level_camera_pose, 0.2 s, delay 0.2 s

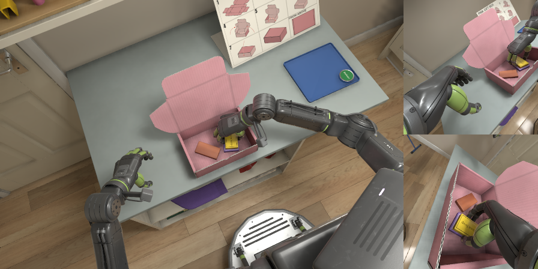R 10 986 384, 0 100 0, -100 0 -7, 42, tips 15 13 125, 24 70 125, 6 71 125, -10 42 56, -22 42 51. L -236 840 235, 24 96 15, 7 14 -99, 62, tips 15 -8 124, 21 -85 126, 4 -86 125, -12 -85 121, -27 -88 109. Base. Camera 1867, -8 92 38, 100 9 0
R503747346500600500400500493042t500500500i500500500m500500500r500500500l500500500 L441710309524596515507514401062t500500500i500500500m500500500r500500500l500500500 B500500500

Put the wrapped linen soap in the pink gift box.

R503742346501600501400501493061t500495500i499514500m500513500r500498504l500499503
